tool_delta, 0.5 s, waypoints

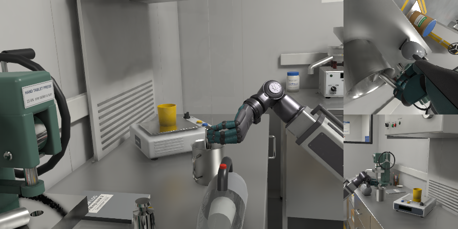R 99 307 1039, -98 17 8, 2 50 -87, 11, tips 16 34 122, 21 60 122, 4 60 123, -12 58 119, -28 58 107. Camera 1315, -1 22 98, 100 6 0

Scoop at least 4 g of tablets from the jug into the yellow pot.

R503502500498499506489t496519493i500491498m501494498r499499500l500500500
